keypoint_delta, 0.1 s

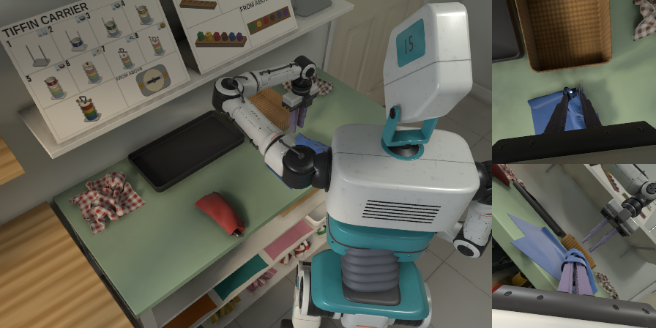R 272 1133 1077, -77 -2 64, 50 -65 57, 6. L 190 1072 1166, 0 100 0, 76 0 65, 30. Base. Camera 1942, 0 74 67, 100 0 0

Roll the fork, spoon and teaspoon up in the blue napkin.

R500500500502496503498502497 L504500497504500506492500494 B500500500
